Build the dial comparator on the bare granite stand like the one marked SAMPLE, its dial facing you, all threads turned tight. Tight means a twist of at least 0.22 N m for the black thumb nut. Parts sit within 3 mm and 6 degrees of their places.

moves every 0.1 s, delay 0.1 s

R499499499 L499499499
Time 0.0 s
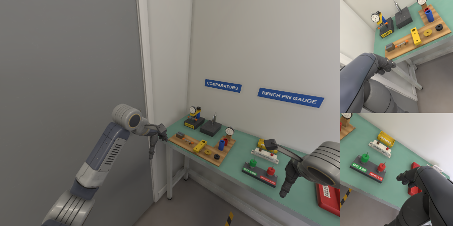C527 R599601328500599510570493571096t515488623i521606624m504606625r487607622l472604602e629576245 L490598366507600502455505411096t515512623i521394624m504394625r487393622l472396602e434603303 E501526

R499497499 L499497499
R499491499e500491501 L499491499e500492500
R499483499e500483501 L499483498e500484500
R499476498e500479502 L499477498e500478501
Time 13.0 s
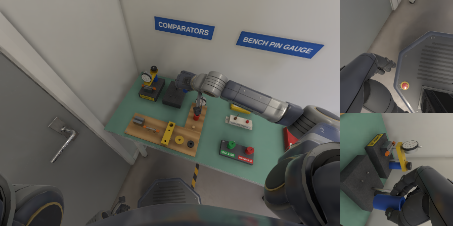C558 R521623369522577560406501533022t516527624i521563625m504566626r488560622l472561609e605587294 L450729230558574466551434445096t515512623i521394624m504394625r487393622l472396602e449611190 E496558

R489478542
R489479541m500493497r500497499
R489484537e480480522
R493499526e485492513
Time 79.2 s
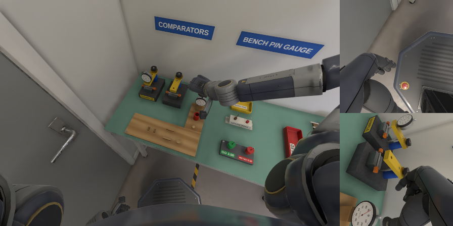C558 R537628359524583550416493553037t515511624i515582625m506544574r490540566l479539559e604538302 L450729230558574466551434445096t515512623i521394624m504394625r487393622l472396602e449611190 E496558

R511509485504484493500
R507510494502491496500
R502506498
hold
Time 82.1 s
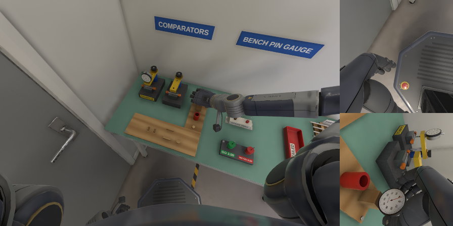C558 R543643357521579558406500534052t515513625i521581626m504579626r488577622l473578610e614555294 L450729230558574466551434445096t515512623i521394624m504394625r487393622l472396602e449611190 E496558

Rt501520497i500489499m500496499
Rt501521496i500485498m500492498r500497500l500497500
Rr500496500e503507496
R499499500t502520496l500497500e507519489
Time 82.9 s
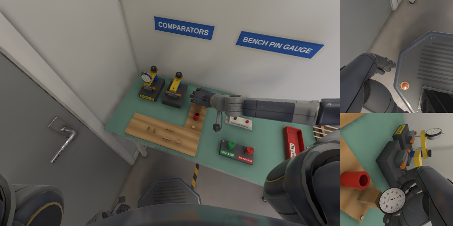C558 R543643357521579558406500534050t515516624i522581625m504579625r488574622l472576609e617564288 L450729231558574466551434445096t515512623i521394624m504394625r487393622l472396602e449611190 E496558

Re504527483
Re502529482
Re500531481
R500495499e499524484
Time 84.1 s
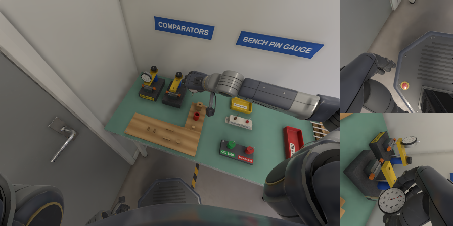C558 R529620363521579558406500534049t516516624i522581625m504579625r488574622l472576609e615571290 L450729231558574466551434445096t515512623i521394624m504394625r487393622l472396602e449611190 E496558

R456480517e466492537
R460483515e466492532
R470492511e473497522
R481499507e483502512
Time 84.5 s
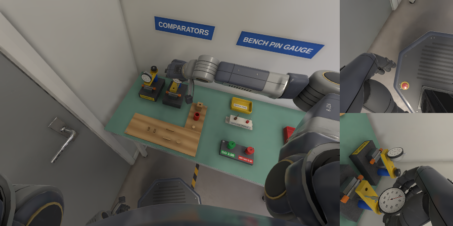C558 R511613371520579558406500533049t516516624i522581625m504579625r488574622l472576609e600567307 L450729230558574466551434445096t515512623i521394624m504394625r487393622l472396602e449611190 E496558

Re492502505
R499500499
hold
hold
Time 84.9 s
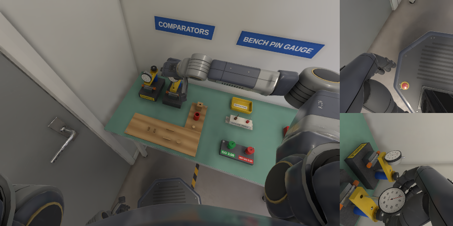C558 R508614372520579558406500533049t516516624i522581625m504579625r488574622l472576609e596568310 L450728230558574466551434445096t515512623i521394624m504394625r487393622l472396602e449611189 E496558

R500499499
hold
R500501499501501498500
R500505498503501497500
R499509498503501498500
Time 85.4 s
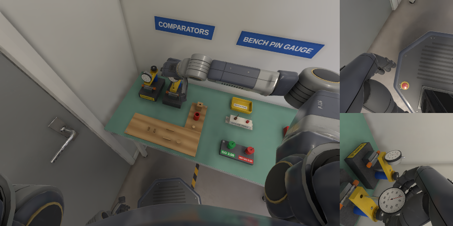C558 R508614372522578559406501534049t516516624i522581625m504579625r488574622l472576609e595568311 L450729230558574466551434445096t515512623i521394624m504394625r487393622l472396602e449611189 E496558

R500511498
R500512499t502522496i498486499m500494499
R501513499
R500514499
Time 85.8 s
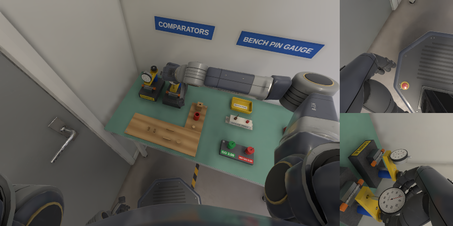C558 R508619372524576560406502535049t516516624i521582625m504579625r488574622l472576609e594572310 L450729230558574466551434445096t515512623i521394624m504394625r487393622l472396602e449611189 E496558

R500513499
R500511498
R500509498
R500505499t500521496i500485498m500493499
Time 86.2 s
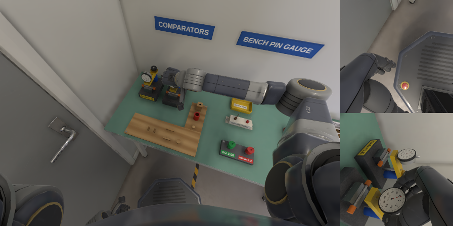C558 R508625372524576560406502535049t517516624i520582626m504579625r488574622l472576609e594576309 L450729230558574466551434445096t515512623i521394624m504394625r487393622l472396602e449611189 E496558

hold
hold
Rt500518497i500487499m501494499
Rt500508499i500495500m500498500
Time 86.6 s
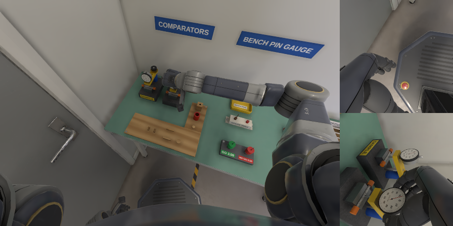C558 R508627372524576560406502535049t517516625i521582626m504579626r488574622l472576609e594577309 L450729230558574466551434445096t515512623i521394624m504394625r487393622l472396602e449611190 E496558

Rt500499500i500501500m500501500r500501500l500501500
Rt500498500i500502500m500502500r500502500l500502500
Rt500497500i500503500m500503500r500504500l500504500
Rt500497500i500504500m500504500r500505500l500505500
Rt499489500i500509500m500509500r500514500l501511500
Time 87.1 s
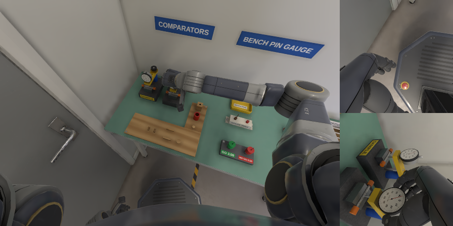C558 R508627372524576560406502535055t517514625i521585626m504581626r488576622l472578609e594577309 L450729230558574466551434445096t515512623i521394624m504394625r487393622l472396602e449611190 E496558

Rt499484500i500513500m500514500r500517500l500514498
Rt499487500i500509500r500515499l500511497
Ri500503499l500508497
R500499499
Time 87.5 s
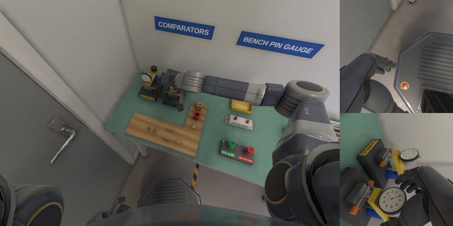C558 R508626372524576560406502535079t516501625i521596626m504593626r488592622l472591608e594577309 L450729230558574466551434445096t515512623i521394624m504394625r487393622l472396602e449611190 E496558

R499492496i500499500r500501500
R498482492
R497475485e502485503
R496471477e503482503
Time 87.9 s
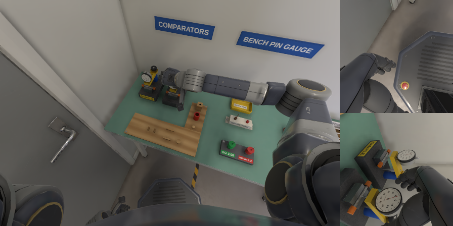C558 R507623371523576560406501535085t515497625i521597625m504596626r488597621l472597606e594576309 L450729230558574466551434445096t515512623i521394624m504394625r487393622l472396602e449611189 E496558

R496472468
R496477461
R496481459
R496483461
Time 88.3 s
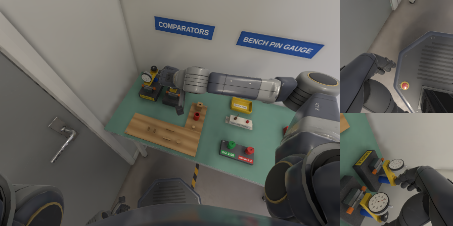C558 R505611358523576561406501534085t515497625i521596626m504596626r488597621l472597606e596570310 L450729230558574466551434445096t515512623i521394624m504394625r487393622l472396602e449611190 E496558

R496486467e495492505
R497490474e494493505
R499494485
hold
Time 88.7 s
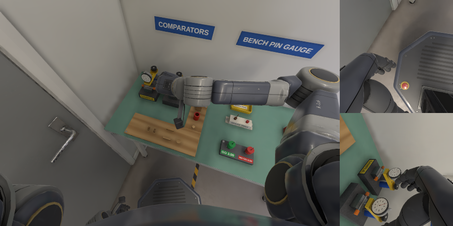C558 R504605343523576561406501535085t516497625i521596626m504596626r488597621l472597606e594568312 L450729231558574466551434445096t515512623i521394624m504394625r487393622l472396602e449611190 E496558

R500499498
hold
hold
hold
